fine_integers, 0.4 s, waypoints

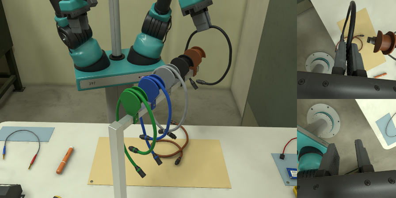R 412 -198 372, 11 11 -99, 72 -69 0, 32. L 674 158 439, 38 28 -88, 60 -80 0, 7. Camera 1469 -240 758, -80 23 -56, 27 96 1
41213,-19846,37197,-28230,-12117,-2195,3209,67449,15819,43877,-27590,-9216,-6940,717

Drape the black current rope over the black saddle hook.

41204,-19847,37201,-28232,-12117,-2195,3209,67411,15781,43959,-27584,-9241,-6939,12
